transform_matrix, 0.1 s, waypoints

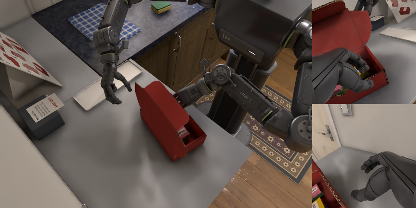R 584 -157 153, -15 69 -71, 98 21 0, 50, tips 13 8 105, 20 70 105, 5 71 106, -8 34 55, -18 33 50. L 419 -48 76, 3 -40 -92, -97 22 -13, 22, tips 13 -22 104, 19 -57 105, 5 -57 105, -8 -34 56, -18 -33 50. Base. Camera 886 275 841, -42 -39 -82, -70 71 2
right matrix: -0.146 0.978 -0.147 0.584 0.691 0.207 0.693 -0.157 0.708 0.000 -0.706 0.153; gripper: 0.050; thumb: 0.013 0.008 0.105; index: 0.020 0.070 0.105; middle: 0.005 0.071 0.106; ring: -0.008 0.034 0.055; little: -0.018 0.033 0.050
left matrix: -0.256 -0.966 0.035 0.419 -0.891 0.222 -0.396 -0.048 0.374 -0.132 -0.918 0.076; gripper: 0.022; thumb: 0.013 -0.022 0.104; index: 0.019 -0.057 0.105; middle: 0.005 -0.057 0.105; ring: -0.008 -0.034 0.056; little: -0.018 -0.033 0.050
base: 0.000 0.000 0.000

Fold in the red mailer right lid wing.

right matrix: -0.149 0.977 -0.151 0.585 0.692 0.212 0.690 -0.155 0.707 -0.001 -0.708 0.153; thumb: 0.013 0.008 0.104; index: 0.019 0.072 0.105; middle: 0.006 0.070 0.106; little: -0.018 0.033 0.049
left matrix: -0.255 -0.966 0.037 0.419 -0.892 0.221 -0.395 -0.048 0.373 -0.134 -0.918 0.053; thumb: 0.013 -0.022 0.105; index: 0.020 -0.057 0.106; middle: 0.005 -0.057 0.106; little: -0.018 -0.033 0.049
base: 0.000 0.000 -0.001
